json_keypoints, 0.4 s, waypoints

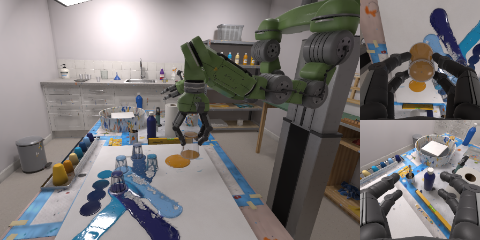R 601 -278 346, 66 -56 -51, -64 -76 0, 72, tips 18 -44 146, 18 44 147, -18 44 147, -18 -44 146. L 586 302 315, 0 0 -100, 100 0 0, 36, tips 18 29 146, 18 -23 146, -18 -20 146, -18 25 146. Base. Camera 716 854 559, -16 -94 -31, -99 15 3
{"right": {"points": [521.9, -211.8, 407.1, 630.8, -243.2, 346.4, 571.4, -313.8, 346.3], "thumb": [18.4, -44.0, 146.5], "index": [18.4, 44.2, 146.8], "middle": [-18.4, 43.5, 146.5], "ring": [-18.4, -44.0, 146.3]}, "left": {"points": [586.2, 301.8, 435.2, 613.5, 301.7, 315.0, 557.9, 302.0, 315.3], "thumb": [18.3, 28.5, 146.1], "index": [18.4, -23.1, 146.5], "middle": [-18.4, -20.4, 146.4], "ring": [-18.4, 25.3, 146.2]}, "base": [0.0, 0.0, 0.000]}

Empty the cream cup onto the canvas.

{"right": {"points": [522.0, -212.1, 406.9, 630.9, -243.5, 346.3, 571.5, -314.1, 346.2], "thumb": [18.4, -44.7, 146.5], "index": [18.4, 43.9, 146.8], "middle": [-18.4, 43.7, 146.5], "ring": [-18.4, -44.1, 146.3]}, "left": {"points": [586.1, 301.1, 435.2, 605.7, 301.1, 315.1, 565.4, 301.3, 315.3], "thumb": [17.9, 23.0, 144.9], "index": [18.4, -13.7, 144.1], "middle": [-18.4, -11.9, 144.1], "ring": [-18.4, 17.1, 144.1]}, "base": [-0.4, -0.2, 0.000]}
